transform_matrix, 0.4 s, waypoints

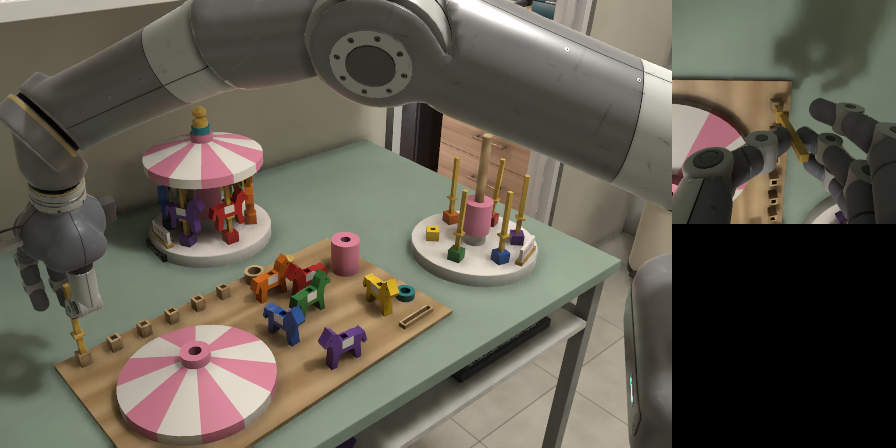R 828 47 119, 20 -10 -97, 87 -45 22, 2, tips 0 -5 173, 30 32 178, 0 21 180, -30 32 178. Base. Camera 273 569 635, 29 -82 -50, -94 -34 1
matrix: 0.456 0.867 0.201 0.828 0.890 -0.445 -0.099 0.047 0.004 0.224 -0.975 0.119; gripper: 0.002; thumb: 0.000 -0.005 0.173; index: 0.030 0.032 0.178; middle: 0.000 0.021 0.180; ring: -0.030 0.032 0.178
base: 0.000 0.000 0.000

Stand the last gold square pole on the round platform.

matrix: 0.456 0.867 0.201 0.828 0.890 -0.445 -0.099 0.047 0.004 0.224 -0.975 0.130; gripper: 0.000; thumb: 0.000 0.002 0.169; middle: 0.000 0.012 0.176
